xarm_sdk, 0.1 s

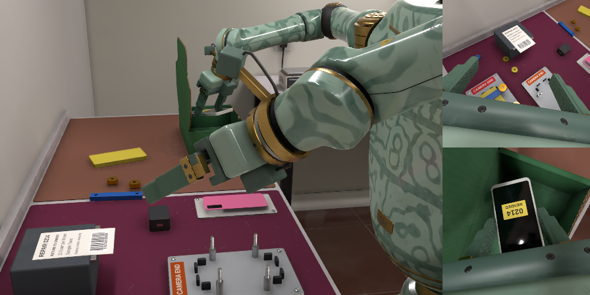R 397 -579 88, 26 -37 -89, -82 -58 0, 64. L 526 219 243, 60 -55 -58, -72 -69 -10, 110. Base. Camera 578 759 487, -15 -92 -36, -99 16 0
right.set_servo_cartesian([396.9, -579.0, 88.5, 179.7, -26.9, -54.5])
right.set_gripper_position(497)
left.set_servo_cartesian([526.3, 219.0, 243.0, -170.1, -54.0, -54.5])
left.set_gripper_position(850)
base.move(0.0, 0.0, 0.0)

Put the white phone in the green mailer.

right.set_servo_cartesian([396.3, -578.9, 58.0, 179.7, -26.9, -54.4])
right.set_gripper_position(402)
left.set_servo_cartesian([526.6, 219.2, 242.8, -170.1, -54.0, -54.5])
